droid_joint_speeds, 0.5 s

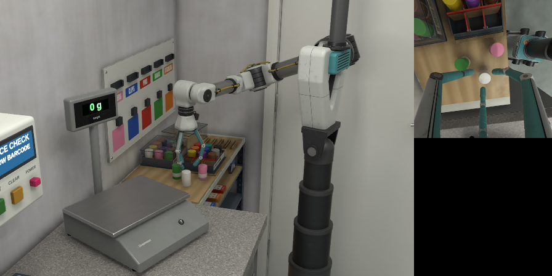R joints 67 7 -87 97 67 -93 -69, 485 132 95, 0 0 -100, -93 38 0, 51, tips 0 -32 200, 28 16 200, -28 16 200. Torso joints 504. Base. Camera -603 1605 878, 52 -78 -35, -83 -56 0

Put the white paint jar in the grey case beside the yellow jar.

[-0.03, -0.02, 0.00, -0.02, -0.03, 0.00, 0.12, 0.71, 0.000, 0.000, 0.000, 0.000, 0.000, 0.000, 0.000, 0.000, 0.000, 0.000, 0.000, 0.000, 0.000]
